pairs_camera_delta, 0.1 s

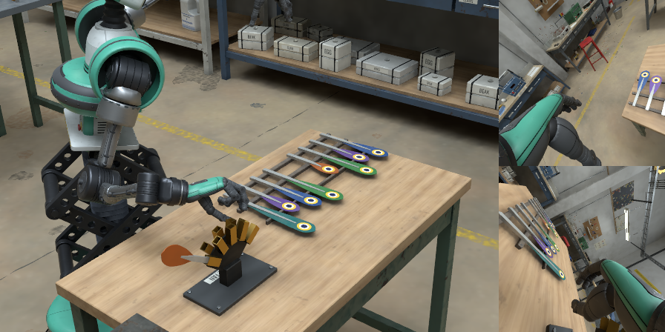R -32 110 1717, 68 69 25, 66 -72 21, 27, tips 15 26 124, 24 68 125, 6 68 125, -10 40 66, -22 39 59. L 64 -439 2193, 4 88 48, -95 17 -24, 96, tips 15 12 123, 21 -106 124, 4 -106 125, -13 -107 122, -28 -104 102. Base. Camera 1015, -4 -88 -48

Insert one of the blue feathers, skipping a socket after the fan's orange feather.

R: position x=+20 y=-20 z=+45 rotation rx=+1.7 ry=-7.3 rz=+4.9 grip=+1 thumb thumb_x=+0 thumb_y=+0 thumb_z=+0 index index_x=+0 index_y=+0 index_z=+0 middle middle_x=+0 middle_y=+1 middle_z=+1 ring ring_x=+0 ring_y=+0 ring_z=-1 little little_x=+0 little_y=+0 little_z=+0 | L: position x=+0 y=+0 z=+0 | base forward=+0 left=+0 turn_left=+0.0
